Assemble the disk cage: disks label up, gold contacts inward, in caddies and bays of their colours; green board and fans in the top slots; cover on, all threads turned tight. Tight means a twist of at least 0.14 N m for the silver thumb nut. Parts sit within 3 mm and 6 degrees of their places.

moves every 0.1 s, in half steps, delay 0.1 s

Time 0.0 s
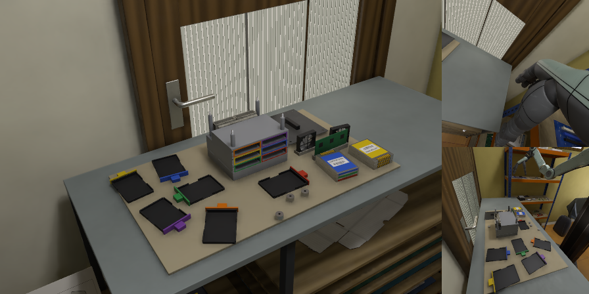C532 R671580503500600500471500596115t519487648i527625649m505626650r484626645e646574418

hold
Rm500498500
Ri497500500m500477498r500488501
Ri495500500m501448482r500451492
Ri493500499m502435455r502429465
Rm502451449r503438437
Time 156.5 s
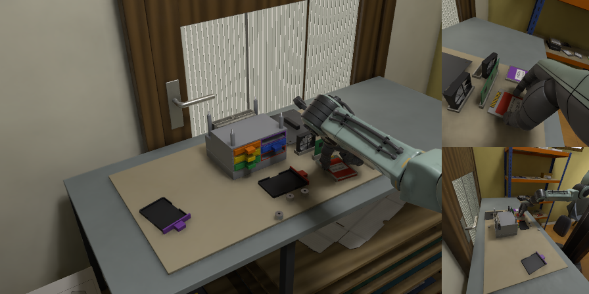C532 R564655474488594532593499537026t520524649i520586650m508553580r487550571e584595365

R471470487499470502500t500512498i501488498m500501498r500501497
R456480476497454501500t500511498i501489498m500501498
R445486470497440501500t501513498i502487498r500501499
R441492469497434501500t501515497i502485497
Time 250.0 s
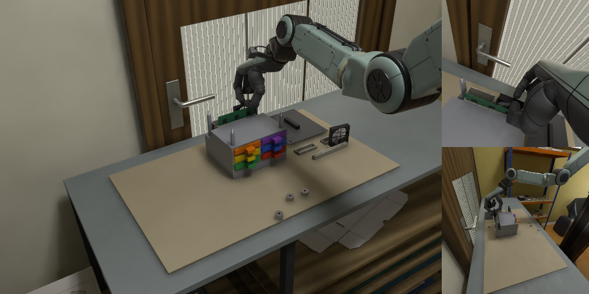C532 R508631511480597487457503590001t522541629i525568631m508554576r487551567e569574414

hold
Rt501505498i501495497
R500502500t500502499i500498499
Rt500499500i500501500
R501500498
R501486498t500498500i500501500
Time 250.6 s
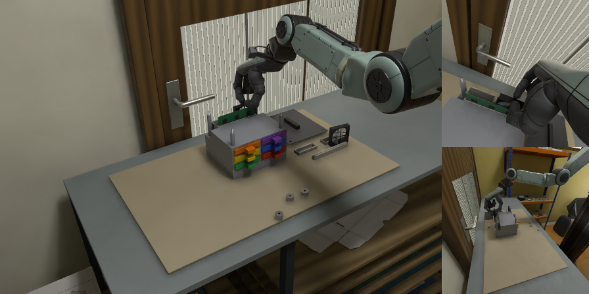C532 R508631511480597487457503590001t522541629i525569631m508554576r487551567e569574414

R503470499i500502500
R518454492501502498500t500496500i499505500m500499504r500499504
R541450484502504494500t500494500i499508499m500498508r500499506
R573462479505504491500t500496500m500498509r500500508
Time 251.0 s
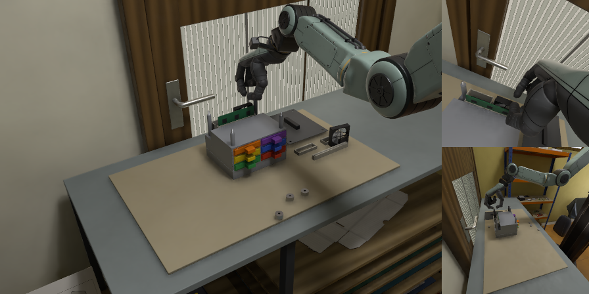C532 R511624510481597488458503591006t522538629i524572631m508553578r487550569e570575412

R597482477507504488500t500499500m500500508r500499507
R607520483508506486500m499500506r500499506
R604552491505506487500r500498504
R605566495504506489500
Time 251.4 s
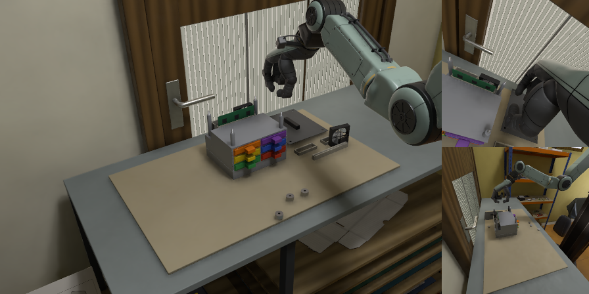C532 R531623506489599495463501593010t522535629i524577630m508552588r487549578e578584404

R608562499504506489500
R610556498504504491500r500500501
R610548498504504491500
R600540498505504493500
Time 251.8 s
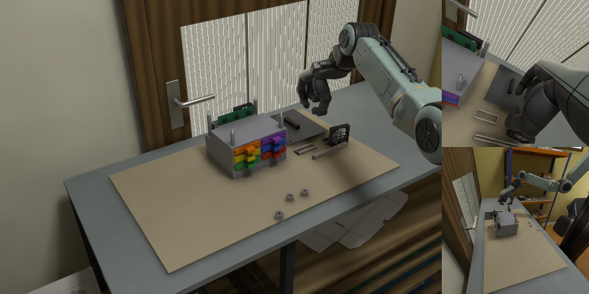C532 R555636506496600498466500594010t522536629i524578630m507552589r487548579e587590397

R582532497502502494500
R560522500502502494500
R539514500
R518506498
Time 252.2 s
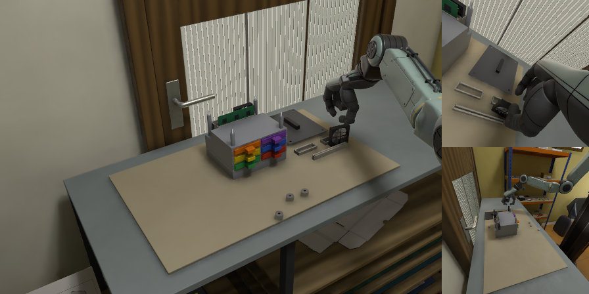C532 R572643505499600500468500595010t522536629i524578630m507552589r487548580e593592393

hold
hold
Rm500501501
R499502502
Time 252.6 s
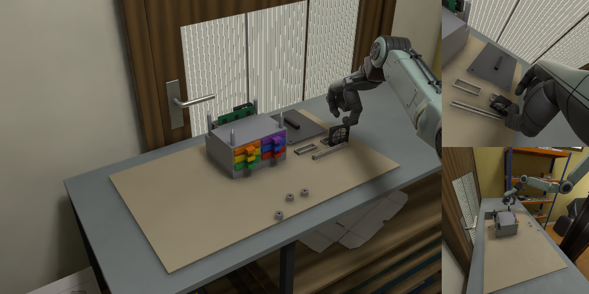C532 R573643505500600500468500595010t522536629i524578630m507552589r487548580e593592393

R499512502
R498522499
R499526497
R499524497
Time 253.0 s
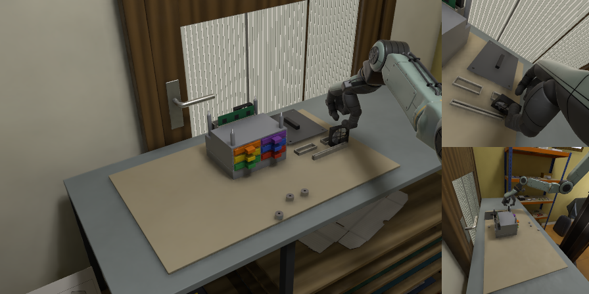C532 R573646505500600500468500595010t522536629i524578630m507553590r487548580e593592393

R500514500
hold
R500500500
hold
Rt500501500i500499500
Rt500504500i500495500
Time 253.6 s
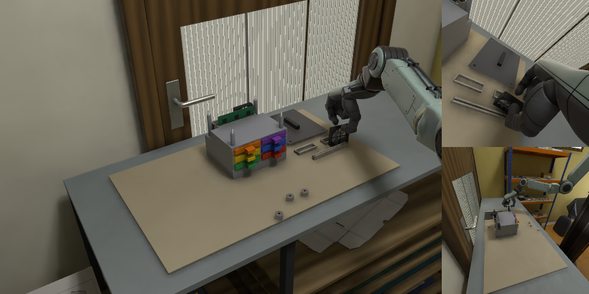C532 R573649505500600500468500595010t522536629i524578630m507553590r487548580e593592392

hold
Ri500495500
Rt500502500i501495500
Ri501495500
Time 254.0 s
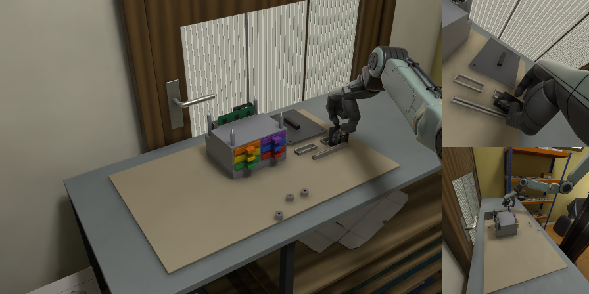C532 R573649505500600500468500595004t522539629i524573631m508553590r487548580e593592392

Rt500501500i501495500
Rt500503500i500495500
Rt500499500i499500500
Rt500502498i500498498m500500499r500500499
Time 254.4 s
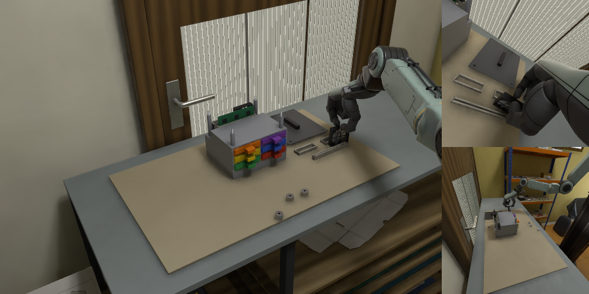C532 R573649505500600500468500595001t522540629i525568631m508553590r487548580e593592392

Rt501504497i501497497m500500496r500500496
Rt500503498
Rt501505498i501496498m500500496r500500496
Ri500495498m500500496r500500497
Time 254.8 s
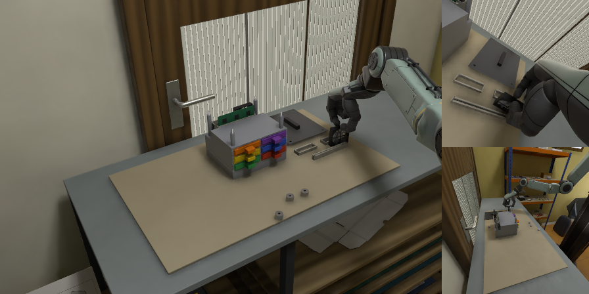C532 R573649505500600500468500595001t522540628i525568630m508553586r487548576e593592392

Rt501506498i501494498r500500497
R500498500t501507498m500500496r500500497
R500484500m500500496r500501497
R498468499
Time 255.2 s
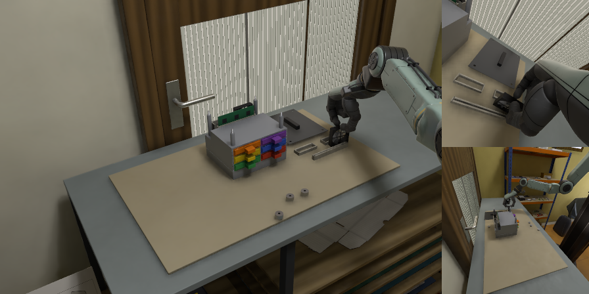C532 R573649505500600500468500595001t523540629i525568631m508553582r487549573e593592392

R492456499t501508496i501493496m501500497r500501497
R479452498500498500500m501500497r500501497
R454448497500496500500
R427444493497496501500m500501498r500501498
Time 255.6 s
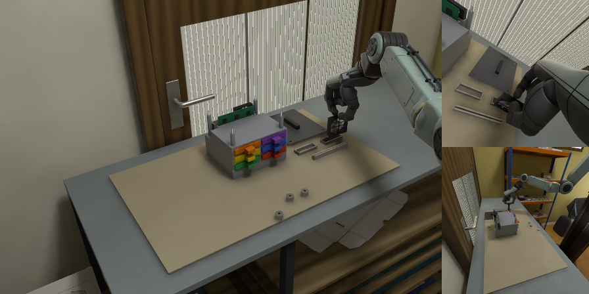C532 R570639505500600500467499594001t522540629i525568631m509553578r487550569e593592393

R407440492497494501500
R397438495499494502500
R392440497499494502500
R389442498499492502500
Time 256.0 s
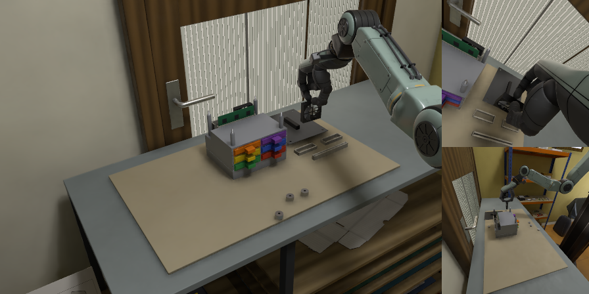C532 R549626504499600500463500593001t522540629i525568631m508554576r487551568e586590396

R388450502499492504500
R386456505499492504500
R385462505499490504500
R384472500499490504500
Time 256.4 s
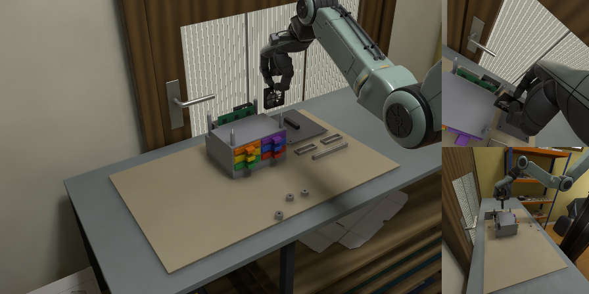C532 R524615504497600499458500591001t522540629i525568631m508554576r487551568e575584403

R392482497499492504500
R402488492499494504500
R416496491499494504500
R431504490499494502500
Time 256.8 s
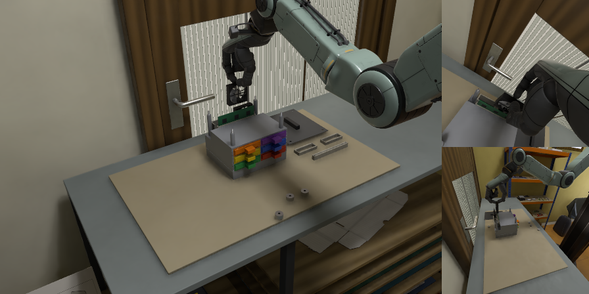C532 R501611503495600497452501588001t522540629i525568631m508554576r487551568e564577408

R459514495501496503500
R485524499
R500516500
hold
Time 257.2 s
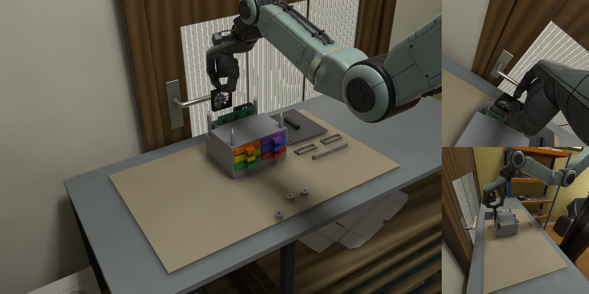C532 R493615502495600496450501587001t522540629i525568631m508554576r487551568e559574408

R502500501
hold
hold
R499502502496500500500
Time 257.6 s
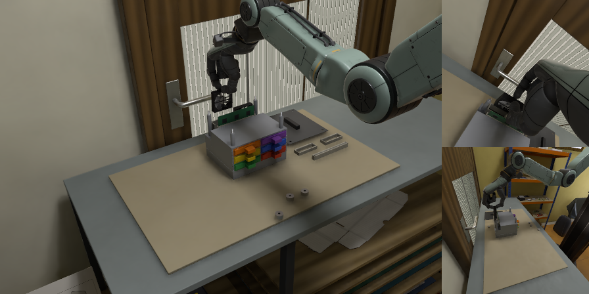C532 R493615502494600497450500587001t522540629i525568631m508554576r487551568e560574408

R499504502490502503500
R501512503
R499524502497500501500
R500526500497500501500
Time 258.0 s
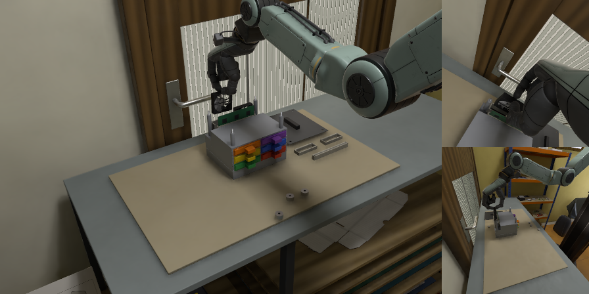C532 R493618503493599492451503587001t522540629i525568631m508554576r487551568e559573410

R501522498
R500516500
R500510500
R500506500
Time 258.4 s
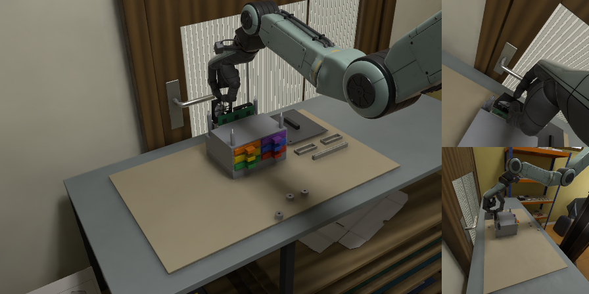C532 R493622502493599491451504587001t522540629i525568631m508554576r487551568e560573410

R500508500
R502508501
R502506501501500498500
R499510497505500493500
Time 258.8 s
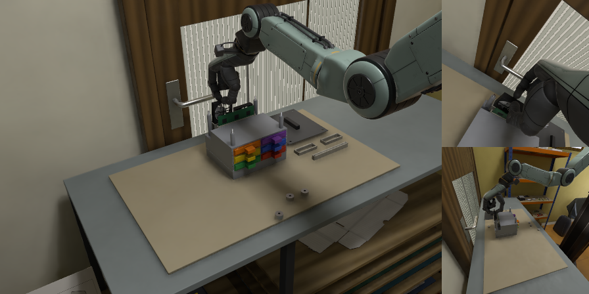C532 R493624503493599491451504587001t522540629i525568631m508554576r487551568e560573410

R495512496506500490500
R495508496
hold
hold
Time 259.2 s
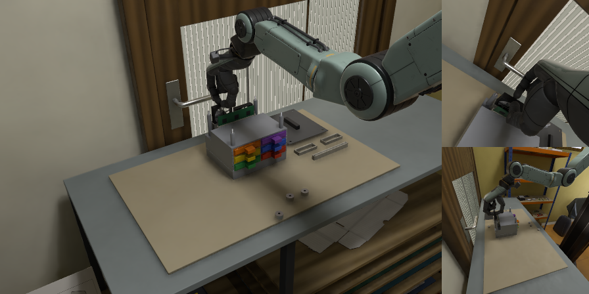C532 R492626502498600494451504587001t522540629i525568631m508554576r487551568e558573409

hold
hold
R500512500
R500524500
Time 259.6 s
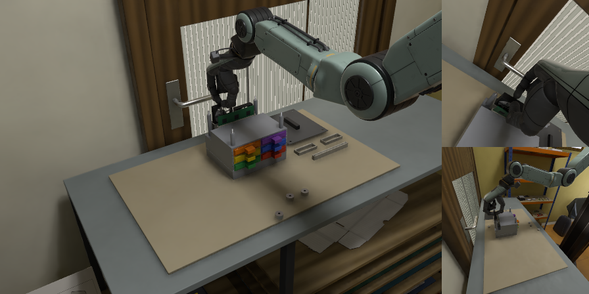C532 R493626502498600494451504587001t522540629i525568631m508554576r487551568e558573409

R500528500
R500524500
R500514500502500501500
hold
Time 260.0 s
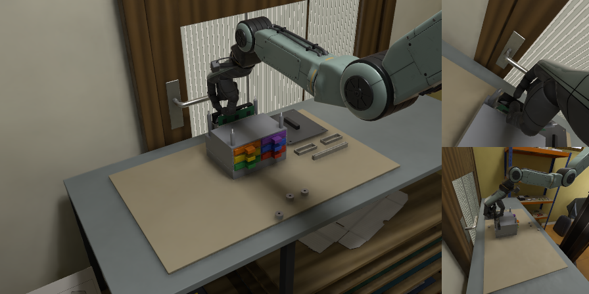C532 R492631502498600494451504587001t522541629i525568631m508554576r487551568e558573409

hold
hold
Rt500504498i500496498
R501502498t501500500i500499500
Rt500499500i500501500
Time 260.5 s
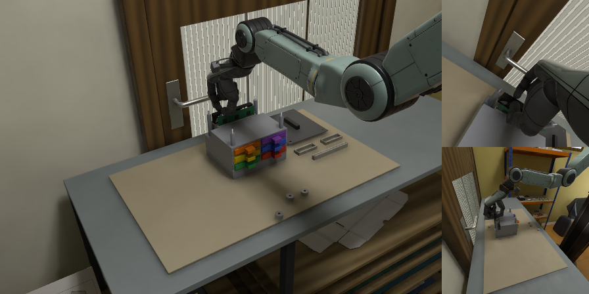C532 R492631502498600495451503587001t522541629i524568631m508554576r487551568e558573409

R500500500
R500492500t500498500i500502500
R501482498t500497501i500502500
R500474500t500495500i499507499m500499504r500499503
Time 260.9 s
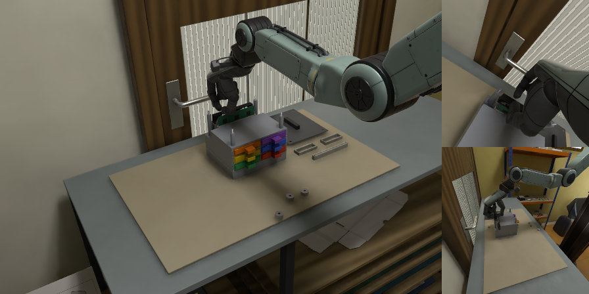C532 R492630502498600495451503587003t522540628i524570631m508554576r487551568e558573408

R500476500t500495500i499507499m500499508r500499506
R500486500t500497500m500498509r500497508
R500496500m499500507r500498508
Rt500501500m499500505r500499506
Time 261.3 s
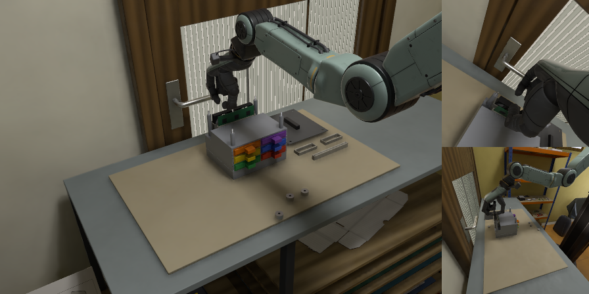C532 R492626502498600495451503587010t522535629i524577630m508552585r487548574e558574408

Rm500500504
Ri500500501
Rt500497505i499505507m500500506
Rt500484516i497519517m499502523r500500501
